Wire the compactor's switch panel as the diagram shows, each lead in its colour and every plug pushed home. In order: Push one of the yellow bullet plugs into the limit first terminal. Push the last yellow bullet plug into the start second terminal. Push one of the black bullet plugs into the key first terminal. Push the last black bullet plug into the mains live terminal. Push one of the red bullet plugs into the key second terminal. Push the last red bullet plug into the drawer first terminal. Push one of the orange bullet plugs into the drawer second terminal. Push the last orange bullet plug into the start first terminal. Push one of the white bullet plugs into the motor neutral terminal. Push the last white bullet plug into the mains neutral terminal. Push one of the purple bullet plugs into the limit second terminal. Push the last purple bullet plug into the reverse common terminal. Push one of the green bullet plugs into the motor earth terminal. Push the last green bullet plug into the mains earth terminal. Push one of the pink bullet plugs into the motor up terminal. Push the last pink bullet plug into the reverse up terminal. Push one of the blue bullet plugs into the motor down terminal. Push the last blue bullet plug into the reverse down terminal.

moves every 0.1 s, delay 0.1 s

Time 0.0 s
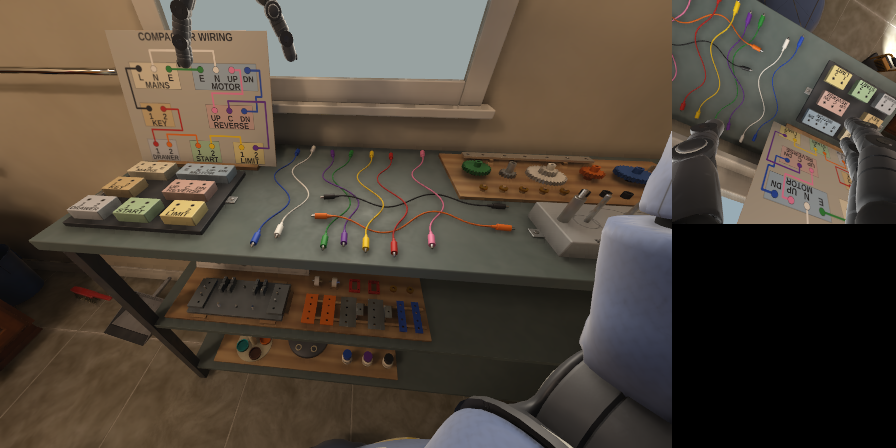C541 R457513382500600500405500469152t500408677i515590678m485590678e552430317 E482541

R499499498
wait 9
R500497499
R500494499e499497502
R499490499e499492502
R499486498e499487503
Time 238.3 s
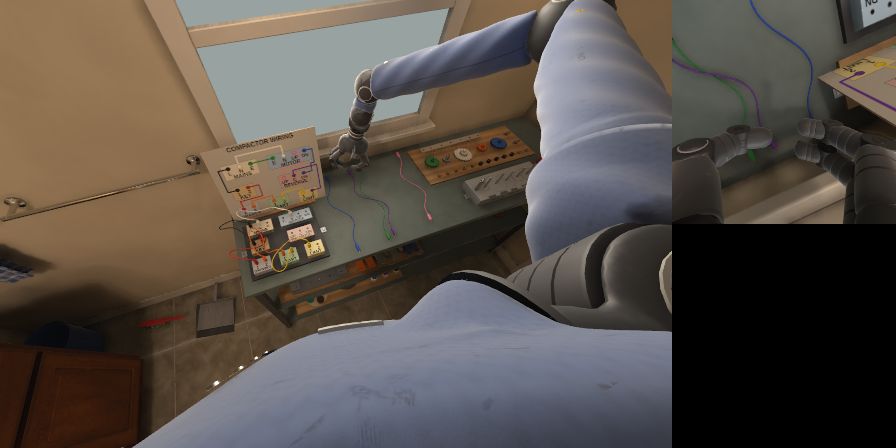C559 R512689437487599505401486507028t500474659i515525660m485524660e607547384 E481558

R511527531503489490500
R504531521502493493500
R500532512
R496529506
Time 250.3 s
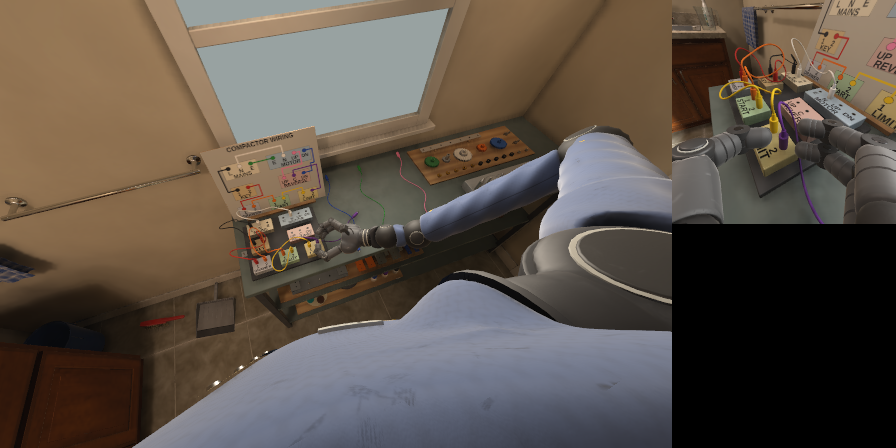C559 R483701356410541517519500598028t500474659i515525660m485524660e642594353 E481558

R511475497e518480492
R513466497501500499500e524474488
R514460499502499497500e525469486
R514465504505497492500e522464490
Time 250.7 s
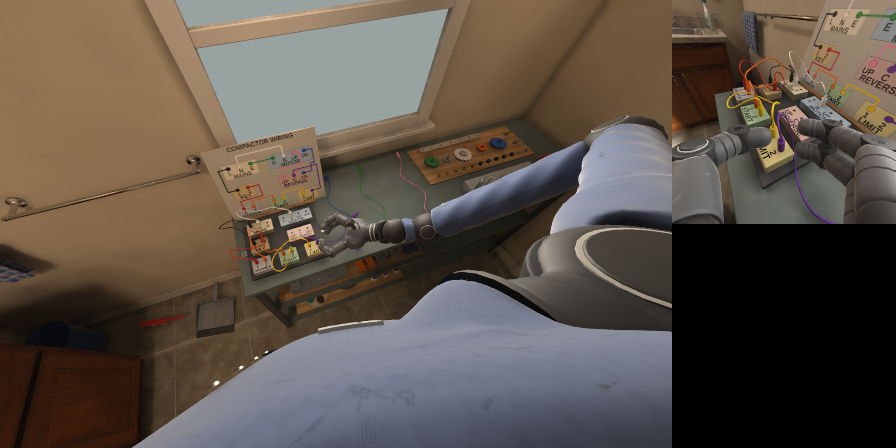C559 R488689356411542518519499598028t500474659i515525660m485524660e649587350 E481558

R514474510508494485500e517463494
R514487517510491479500e511472496
R515497522512489474500e505483499
R516502524512486471500e492484512
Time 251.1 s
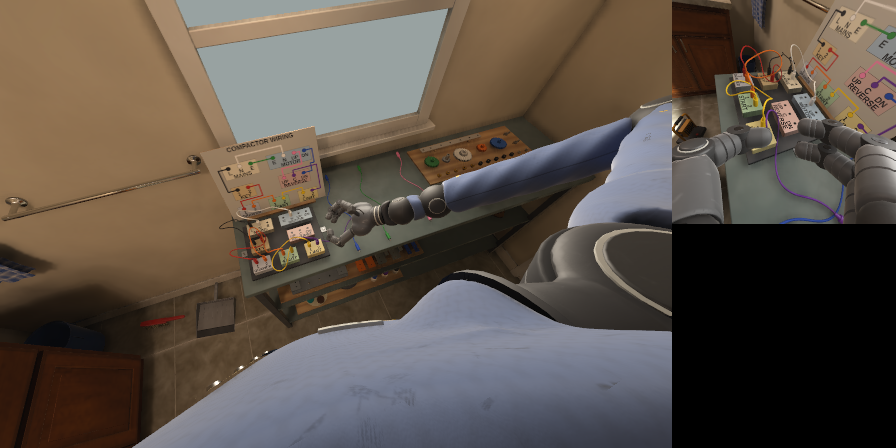C559 R495681362422560516507483598028t500474659i515525660m485524660e656573347 E481558

R516504525511485470500
R517506528510483469500
R519509530509480467500
R520511533507479466500e440473553
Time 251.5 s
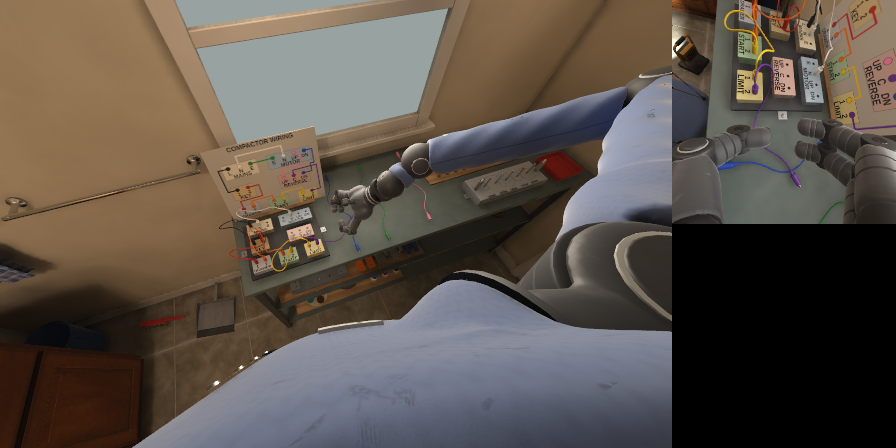C559 R503684373449585513474471592028t500474659i515525660m485524660e649566356 E481558

R521513535505478465500e432480553
R520515534502479468500e434492544
R518518529500481472500e437500536
R514522521499485478500e443502529
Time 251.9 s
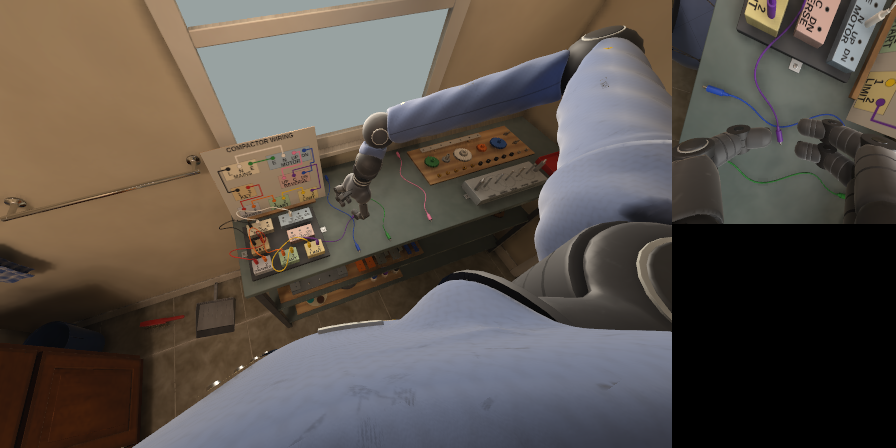C559 R514691386487599508437485576028t500474659i515525660m485524660e625559375 E481558

R509528514499490484500
R504531506500495491500
R500530501500498496500
R500525499
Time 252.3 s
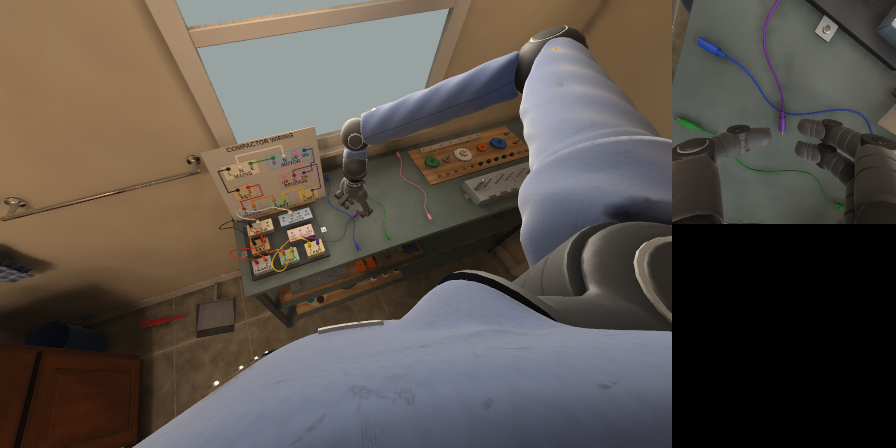C559 R518702392504600506426499567028t500474659i515525660m485524660e608562383 E481558

R499517499
R500509498
hold
hold
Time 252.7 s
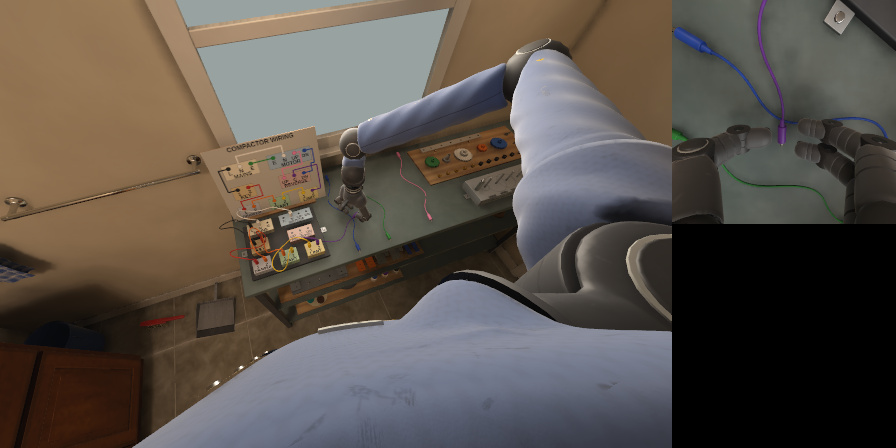C559 R518711392506600506426500567028t500474659i515525660m485524660e605568383 E481558

R499499499
R499499499
R499501498500499500500t500505500i500495500m500495500
R498506495501497500500
R498510495501497500500i500495500m500495500e495505501
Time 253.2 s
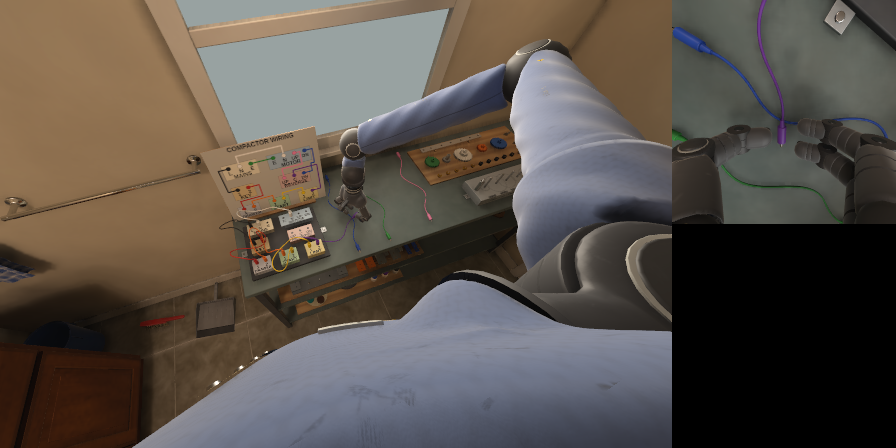C559 R518711392506600506425500567026t500475659i515524660m485523660e605568384 E481558

R499513496t500503500i500495500m500495500
R499510499i500495500m500495500
Rt500503500i500495500m500495500
R499500499500500500500t500504500i500495500m500495500
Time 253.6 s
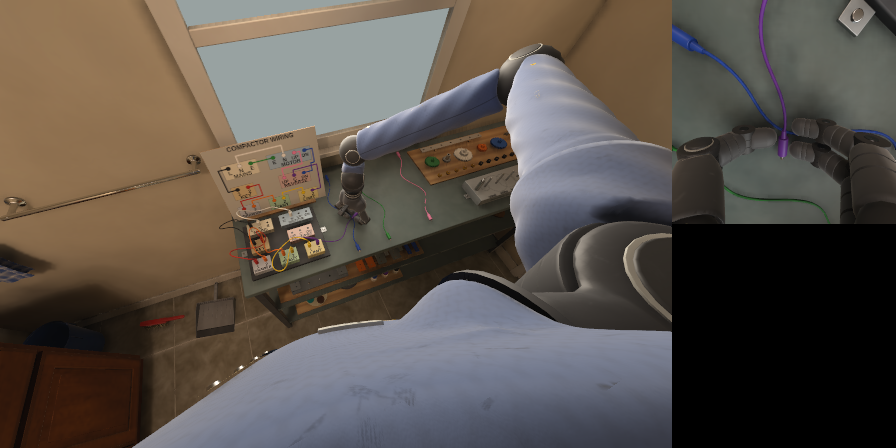C559 R517716391505600507424500565014t500480659i515517660m485517660e603570384 E481558

Rt500504500i500495500m500495500
R500499499t500504500i500496501m500495500
Rt500499500i500496501m500501500
Ri500495500
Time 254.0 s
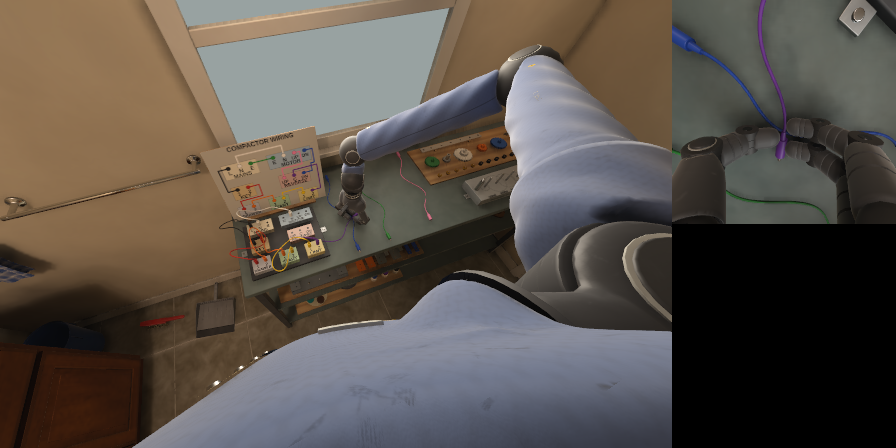C559 R517716391505600507424500565006t500483659i515512660m485512660e603570384 E481558

Ri500495500m500501499
Ri500495500
Ri500495501
Rt500505498i500498499m500497499
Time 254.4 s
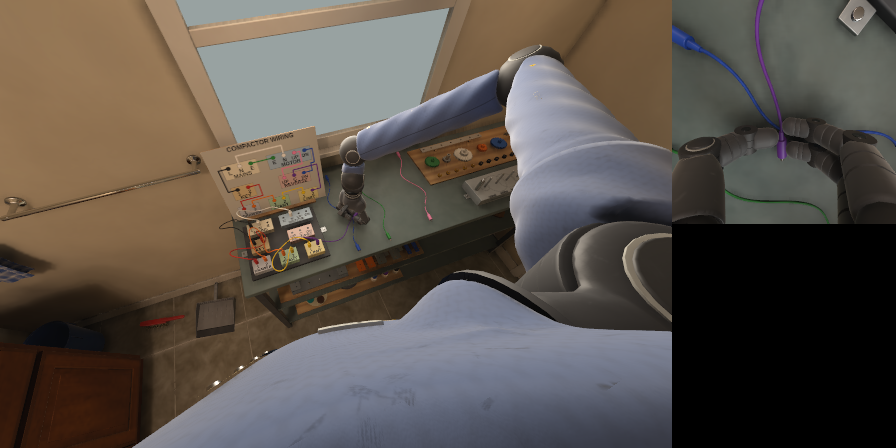C559 R517716391505600507424500565006t500482659i515507660m485513660e603570384 E481558

hold
Rt500505498
hold
hold
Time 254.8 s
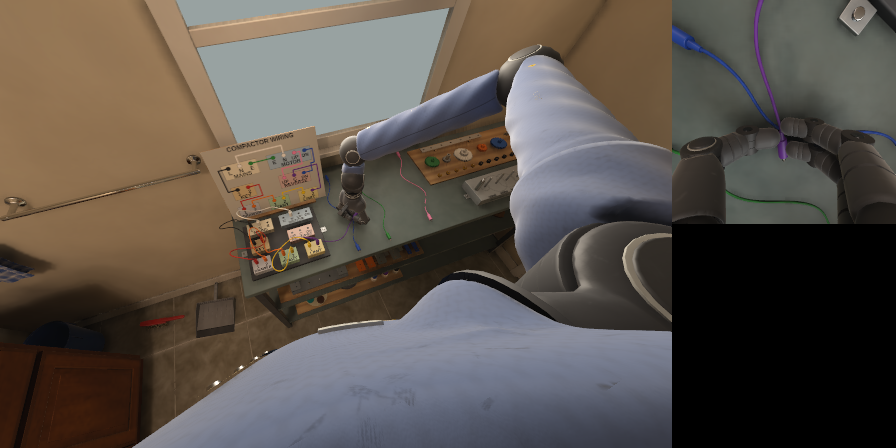C559 R517716391505600507424500565003t500484658i515505659m485513660e603570384 E481558

hold
hold
hold
R499496499
R499493499
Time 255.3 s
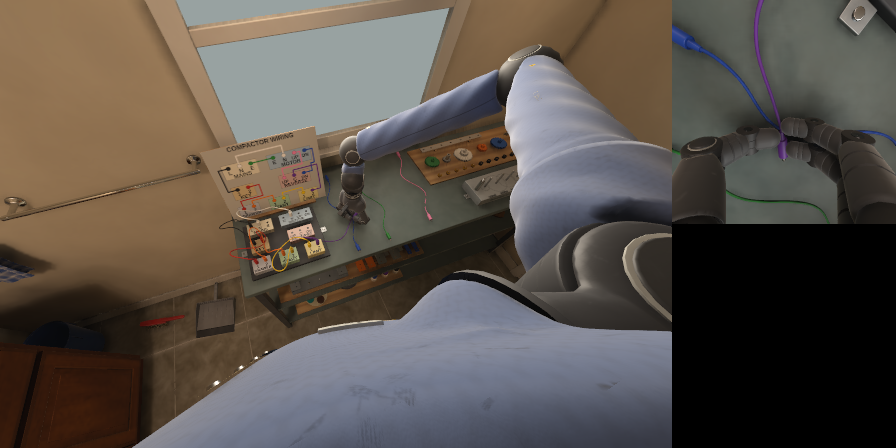C559 R517716391505600507424500565003t500484658i515506659m485513660e603570384 E481558

R498490498
R497487498t500504498i500498499m500496498
R497485498i500497499
R498485498t500505498
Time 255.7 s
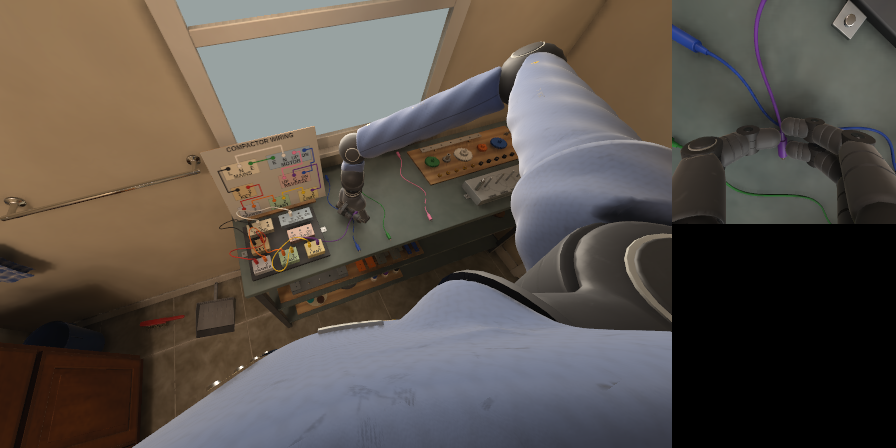C559 R517713391505600507424499565002t500485658i515506660m485513660e604569384 E481558

R499488499i500496498m500495498
R499492499t500506497
R499495499i500496498m500494498
Rt500507496i500495497
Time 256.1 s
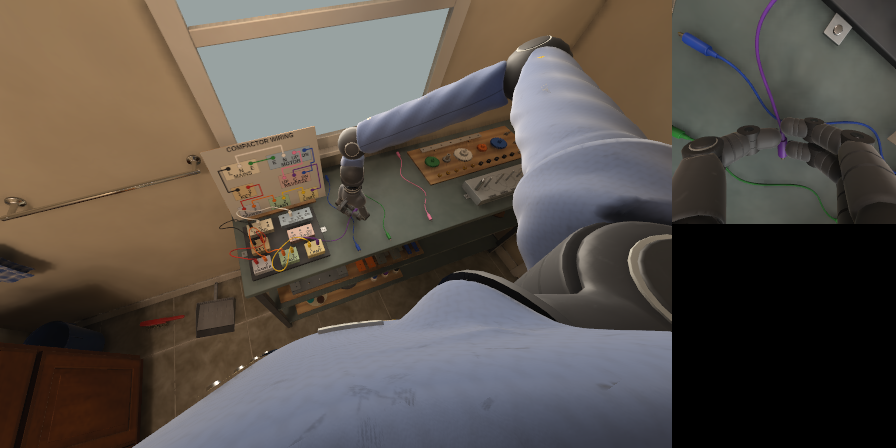C559 R516708391505600507424499565001t500485659i515505660m485513660e605566384 E481558

Rm500493497
Rt500508495i500495497
Ri500494497m500492496
Rt500509495
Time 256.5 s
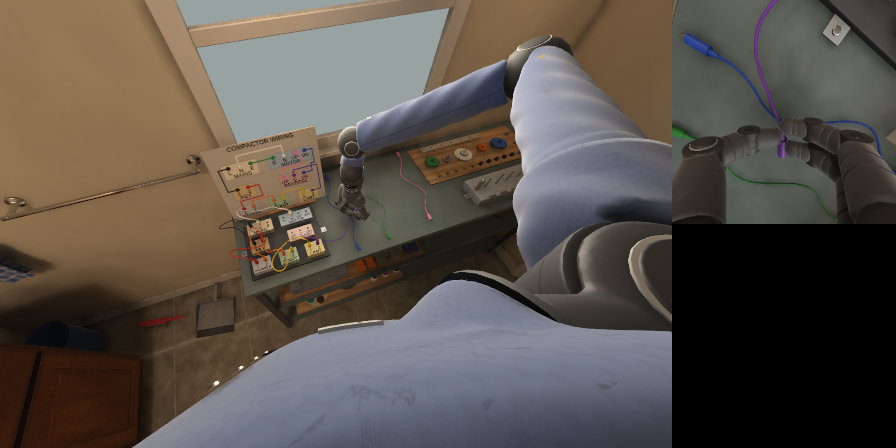C559 R516708391505600507424500565000t500485659i515504659m485512660e605566384 E481558

hold
Rt500510494i500494496m500491495
hold
hold
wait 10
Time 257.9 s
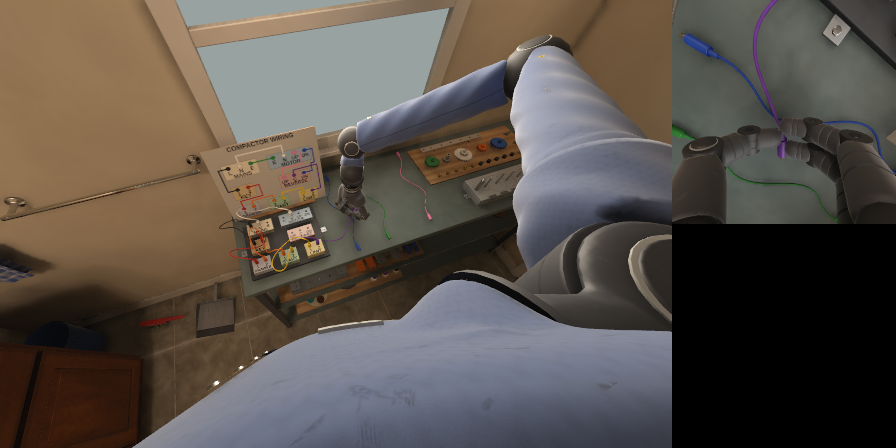C559 R516708391505600507424500565000t500486659i515504659m485512660e605566384 E481558

hold
hold
hold
hold
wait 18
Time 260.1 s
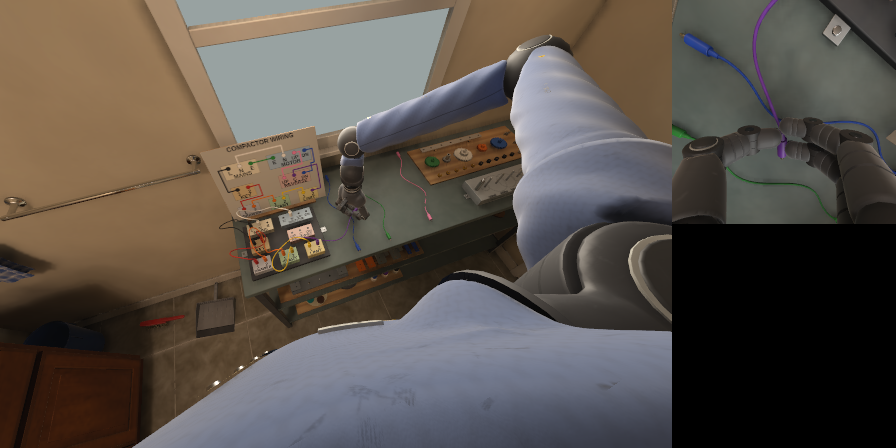C559 R516708391505600507424500565000t500486659i515504659m485512660e605566384 E481558

hold
hold
hold
hold
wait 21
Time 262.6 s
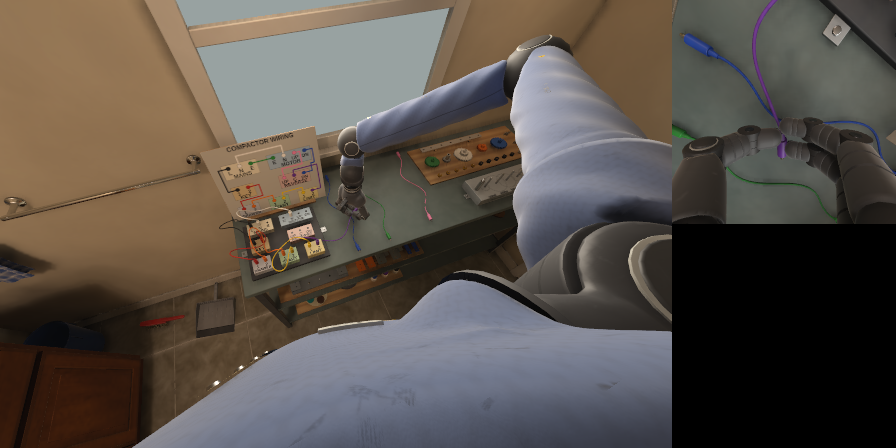C559 R516708391505600507424500565000t500486659i515504659m485512660e605566384 E481558

hold
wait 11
R499495498
R499491498
R499484498e503490500
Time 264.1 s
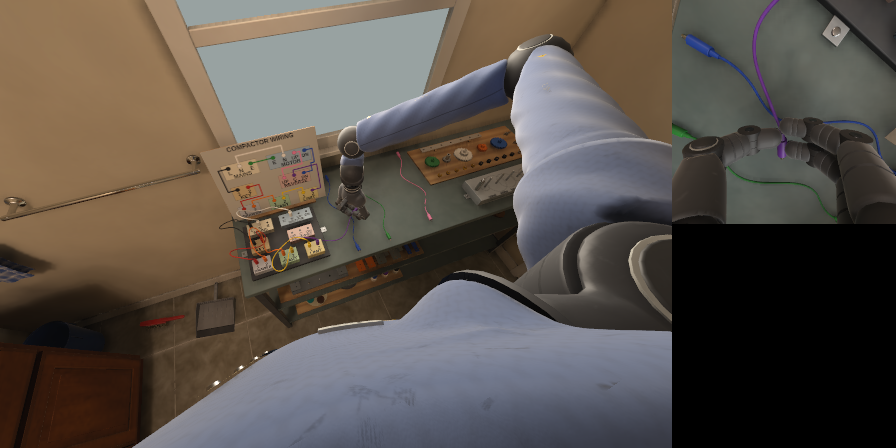C559 R516707391505600507424500565000t500486659i515504659m485512660e605566384 E481558

R497479497501502502500e507489498
R492475495502506506500e518489494
R487474492503511511500
R480473488503517518500t500511493i500492495m500490495
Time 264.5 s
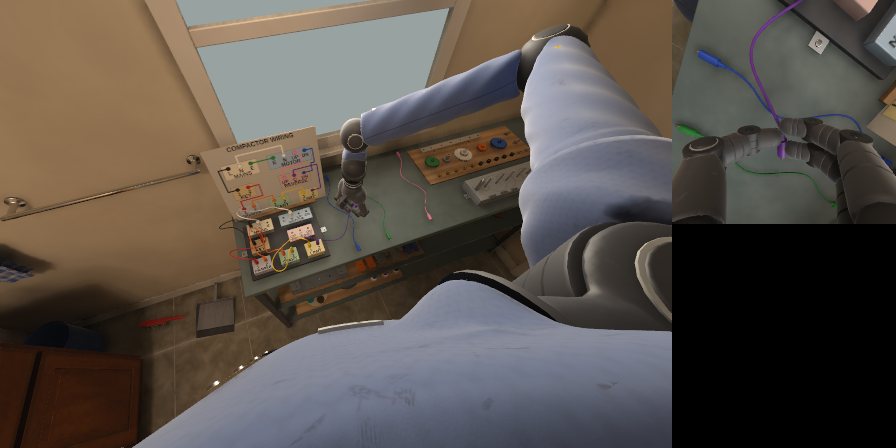C559 R514698389500600509428494569000t500486659i515504659m485512660e608561383 E481558

R475475484503521524500
R472475482502523528500t500513492i500491495m500488494
R469476482500524530500t500515490i500489493m500487493e554516463
R467478483498524531500t500517489i500488492m500485492e550520462
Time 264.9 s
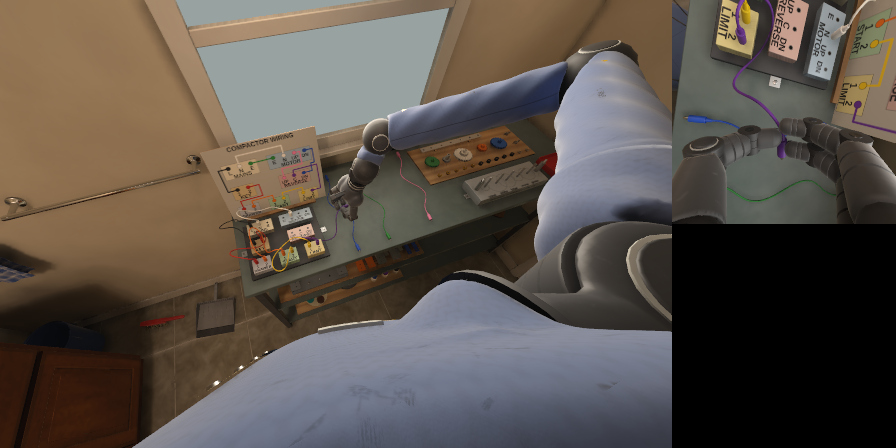C559 R502688383470594517459471587000t500486659i515504659m485512660e627564373 E481558

R466481484496523532500t500519487i500486491m500483491e544525462
R464485486494521533500t500521485i500485490m500482490e537530464
R463489487492519533500e527534469
R462494490491517533500t500521485i500485490e514538476
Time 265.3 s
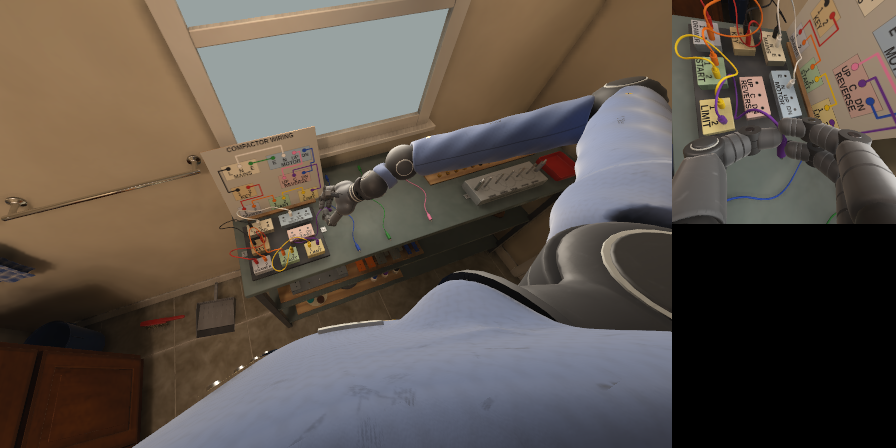C559 R489681378443578525498469595000t500486659i515503659m485512660e642574361 E481558

R461498491490515532500m500481490e503542483
R463501492491512529500e493543489
R467504493492509523500
R474510494495506516500
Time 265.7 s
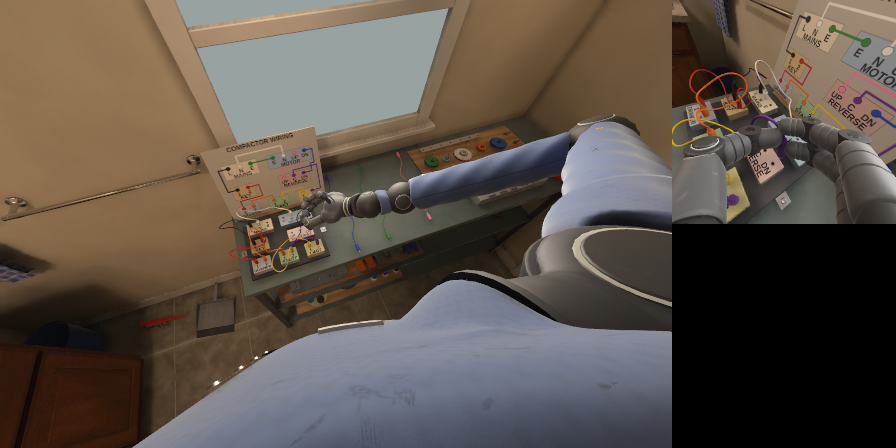C559 R470679375419550531531493595000t500486659i515503659m485512660e642590355 E481558

R481516495498503509500
R489521497
R494522498
R496521499
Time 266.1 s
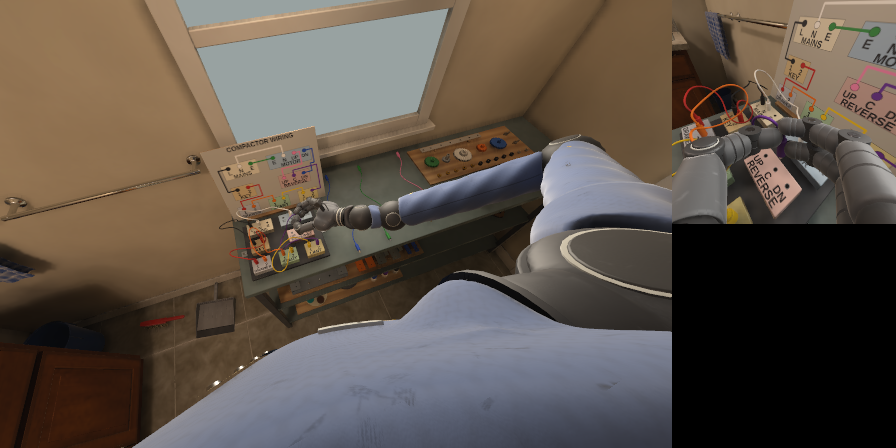C559 R464686374415542532535500594000t500486659i515503659m485511660e637602354 E481558

R496518499e493509501
R497514499e494505502
R498510499
R499504498
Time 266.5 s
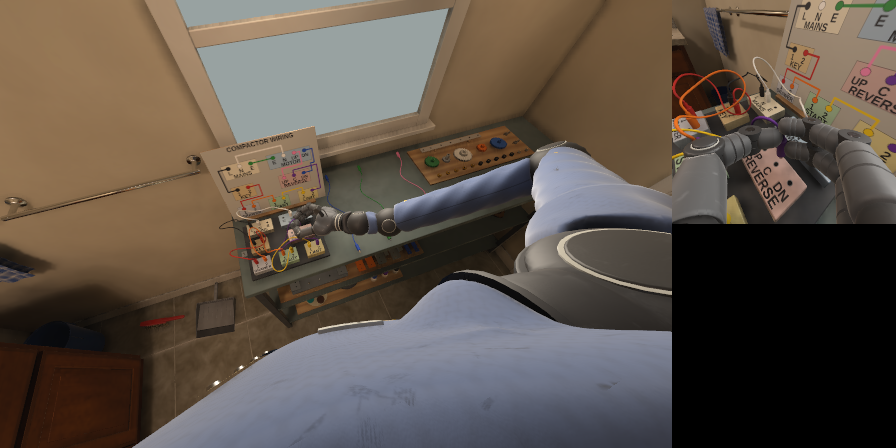C559 R462694374415541532535500594000t500486659i515503659m485511660e633606355 E481558

hold
hold
hold
hold
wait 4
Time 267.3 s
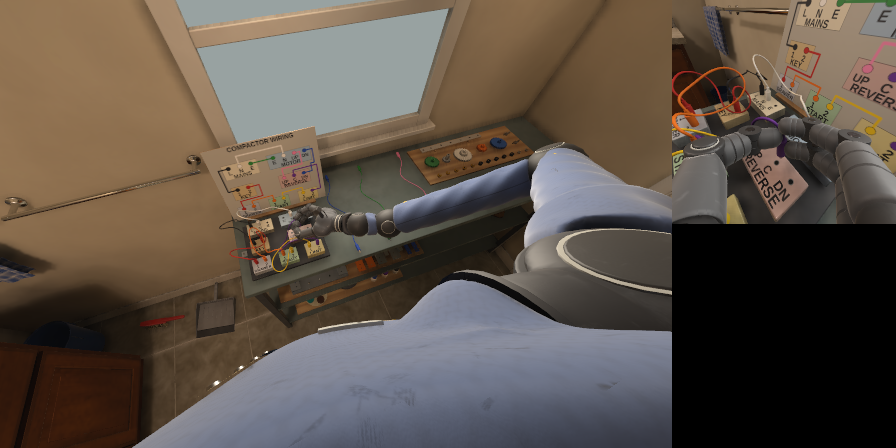C559 R462695374415541532535500594000t500486659i515503660m485511660e633607354 E481558

hold
hold
hold
hold
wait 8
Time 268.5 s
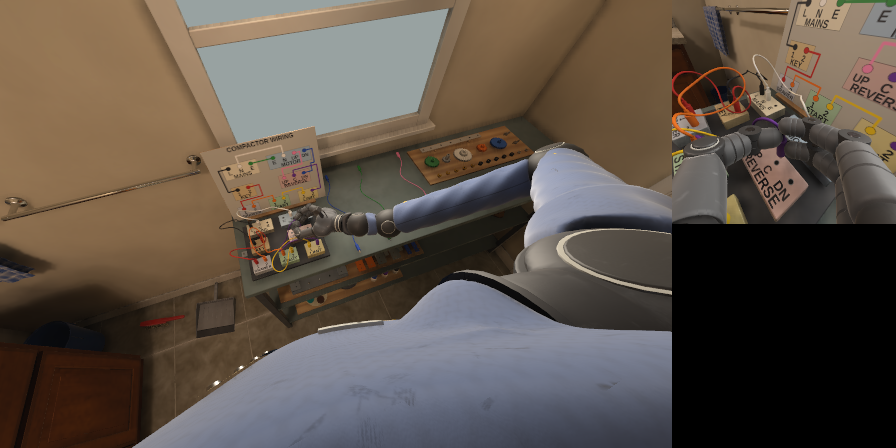C559 R462695374415541532535500594000t500486659i515503660m485511660e633607354 E481558

hold
R499504496
R499508494
R499508495
R498506499
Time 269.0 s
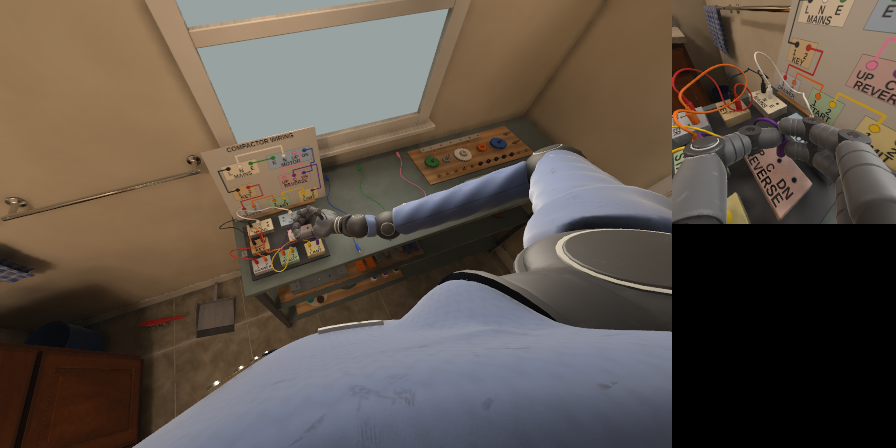C559 R462696373415541532535500594000t500486659i515503660m485511660e632609354 E481558

R497505500
R498504500
R500504499
R502506498
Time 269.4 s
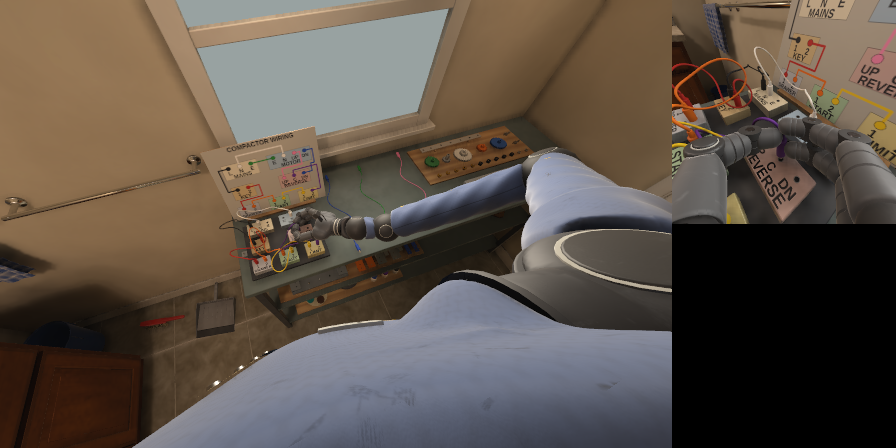C559 R461699373415541532535500594000t500486659i515503660m485511660e631610354 E481558

R504508497
R506509496
R508511495
R509513495
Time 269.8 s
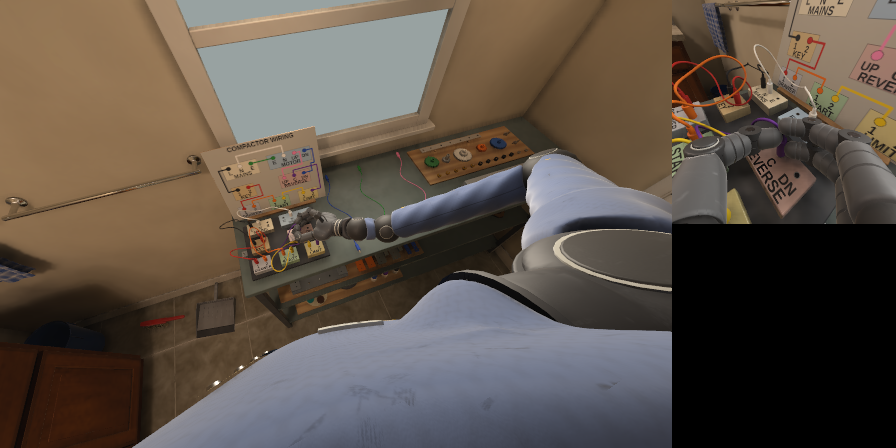C559 R462700373415541533536500593000t500486659i515503660m485511660e631611354 E481558

hold
hold
hold
Rt500522485i500485490m500481488
R503505498t500518487i500489492m500484490
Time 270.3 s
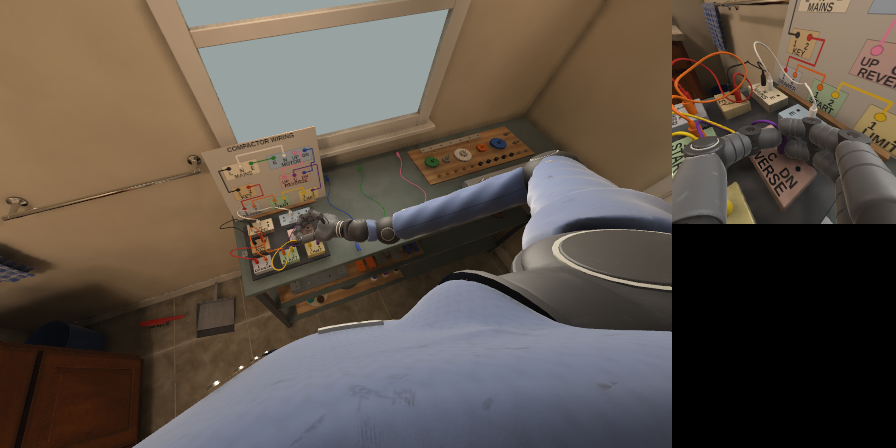C559 R464701372415541533536500593000t500486659i515503659m485512661e632611353 E481558

R501501498t500506494i500503497m500496495e500497502
R500501498t500492500i500517501m500509499
Rt500488499i500520501m500512499
R501500498t500487501i500520502m500513501
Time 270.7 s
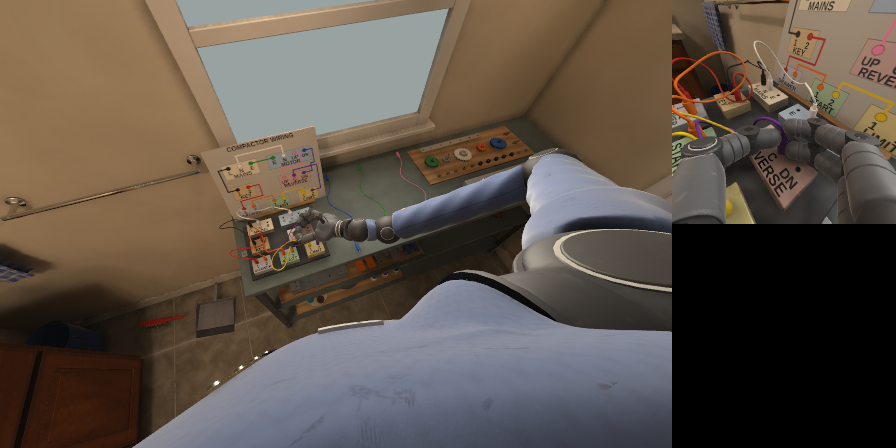C559 R463701372415542533536500593008t500483658i515512659m485515659e632611353 E481558

Rt500490501i500510501m500507501
R500499498501499501500t500493500i500503500
Ri500499500
Rt500498500
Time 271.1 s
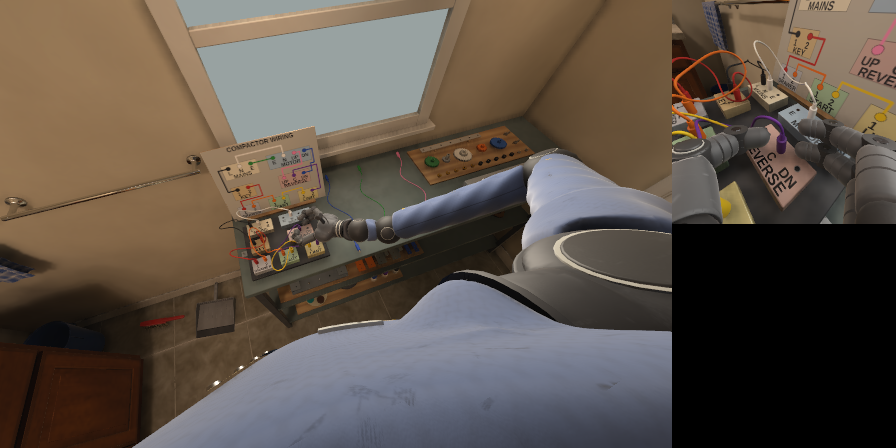C559 R463701372415542532536500593032t500471659i515525660m485524660e632611353 E481558

Rt500500501
R501499497t500501500
R503497496t500502500
R506492496t500502500
R510483494t500503500
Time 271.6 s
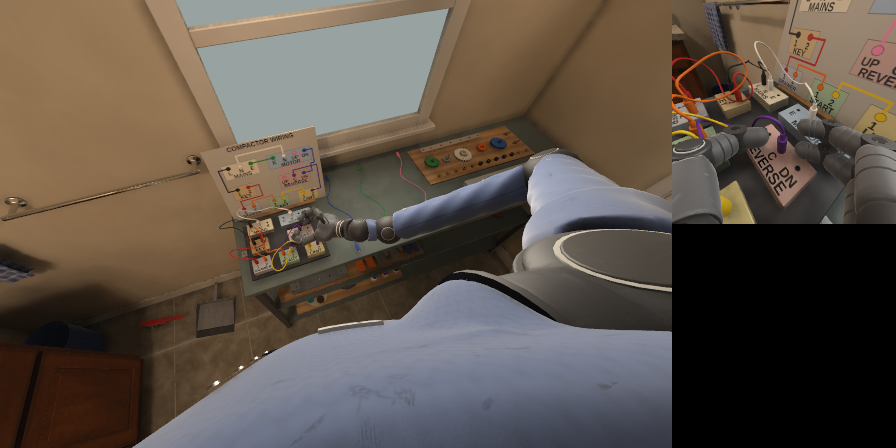C559 R464701372415541532536500593031t500471659i515525660m485524660e632610353 E481558

R512474493501499500500
R514465494502499499500t500502500e521475496
R515460498503498498500e523469497
R517462505507495493500e522463499
